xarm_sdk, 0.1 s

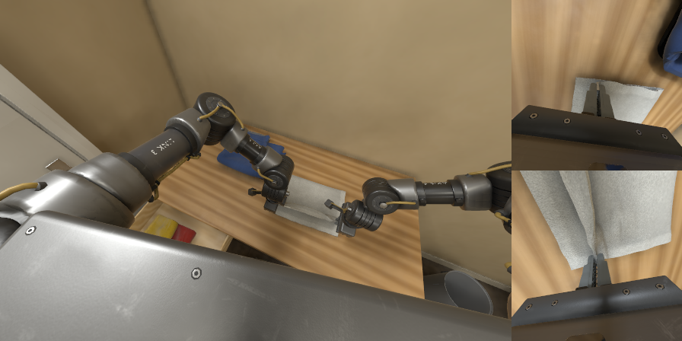R 400 -272 837, 22 -4 -98, 96 -19 22, 4. L 429 -2 839, 21 -4 -98, 96 -18 22, 3. Base. Head 12 56. Camera 120 14 1533, 55 12 -83, 21 -98 0
right.set_servo_cartesian([399.5, -271.7, 836.9, 167.3, 0.1, 78.9])
right.set_gripper_position(32)
left.set_servo_cartesian([429.0, -1.8, 838.6, 167.4, 0.0, 79.1])
left.set_gripper_position(22)
base.move(0.0, 0.0, 0.0)
head.move(12.0, 56.1)

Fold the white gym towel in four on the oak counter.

right.set_servo_cartesian([397.6, -271.2, 832.8, 167.8, 0.2, 79.0])
right.set_gripper_position(0)
left.set_servo_cartesian([427.9, -0.1, 834.5, 167.8, 0.2, 79.0])
left.set_gripper_position(2)
head.move(12.1, 55.9)
